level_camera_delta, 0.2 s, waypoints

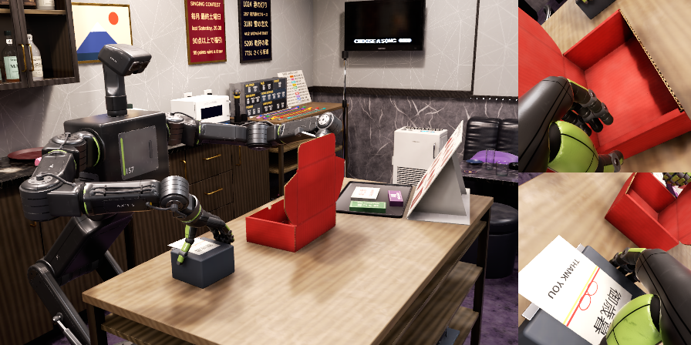R -152 530 1271, 3 100 5, 54 -6 84, 96, tips 32 -27 115, 22 115 119, 5 111 123, -12 110 120, -28 107 100. L 159 483 1653, 1 100 0, 49 0 87, 30, tips 15 -24 124, 21 -70 126, 4 -69 125, -12 -69 122, -28 -72 110. Base. Camera 592, -1 25 97, 100 3 0

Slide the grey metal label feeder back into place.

R501501502501500499500t486489487i500515488m500518487r500522484l498518485 L499500500500498500501t500499500i500499500m500500500r500500500l500500500 B500500500
